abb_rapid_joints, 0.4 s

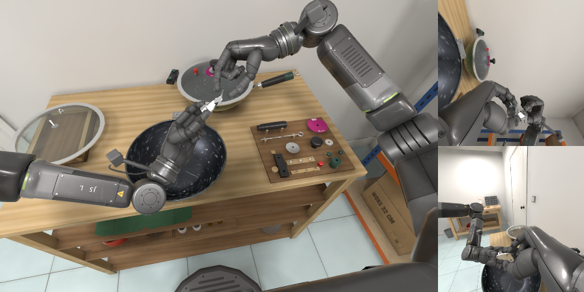R joints 61 39 -42 88 120 -76 -7, 444 -94 335, -48 54 -69, 54 80 26, 8, tips 15 30 124, 16 63 125, 7 43 74, -10 40 66, -22 39 59. L joints 78 28 -122 114 -62 -70 -101, 428 -43 294, 18 -79 59, -95 1 30, 18, tips 15 -28 124, 25 -59 125, 6 -63 125, -10 -42 57, -22 -42 52. Torso joints 386. Base. Head -10 52. Camera 67 -14 630, 60 -11 -79, -17 -98 0
T_ROB_R: MoveAbsJ [61.1,39.5,-41.9,87.6,119.6,-76.4,-6.9], vmax, fine, tool0;
T_ROB_R: g_MoveTo 7.7;
T_ROB_R: Set_thumb [15.0,30.3,124.0];
T_ROB_R: Set_index [15.7,63.0,125.4];
T_ROB_R: Set_middle [6.6,43.1,74.2];
T_ROB_R: Set_ring [-10.1,40.4,65.5];
T_ROB_R: Set_little [-21.6,39.0,59.3];
T_ROB_L: MoveAbsJ [78.1,28.4,-122.5,113.9,-62.0,-69.8,-101.3], vmax, fine, tool0;
T_ROB_L: g_MoveTo 18.1;
T_ROB_L: Set_thumb [15.4,-28.0,124.0];
T_ROB_L: Set_index [25.0,-59.4,124.9];
T_ROB_L: Set_middle [6.3,-62.8,125.4];
T_ROB_L: Set_ring [-10.1,-42.5,57.0];
T_ROB_L: Set_little [-21.5,-41.8,51.7];
Set_torso [385.6];
Set_base [0.0,0.0,0.0];
Set_head [-9.9,52.1];

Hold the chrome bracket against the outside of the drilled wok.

T_ROB_R: MoveAbsJ [61.1,39.5,-42.0,87.8,119.5,-76.3,-6.8], vmax, fine, tool0;
T_ROB_R: g_MoveTo 7.3;
T_ROB_R: Set_thumb [15.2,30.5,124.0];
T_ROB_R: Set_index [15.6,62.8,125.3];
T_ROB_R: Set_middle [6.5,43.2,74.3];
T_ROB_R: Set_ring [-10.1,40.4,65.1];
T_ROB_R: Set_little [-20.7,39.0,58.7];
T_ROB_L: MoveAbsJ [78.1,28.4,-122.5,114.0,-62.0,-69.8,-101.4], vmax, fine, tool0;
T_ROB_L: g_MoveTo 2.9;
T_ROB_L: Set_thumb [18.4,-61.7,110.0];
T_ROB_L: Set_index [21.6,-44.9,119.0];
T_ROB_L: Set_middle [5.2,-43.7,116.4];
T_ROB_L: Set_ring [-10.2,-43.3,56.0];
T_ROB_L: Set_little [-21.5,-41.7,50.7];
Set_base [-1.0,1.5,-0.1];
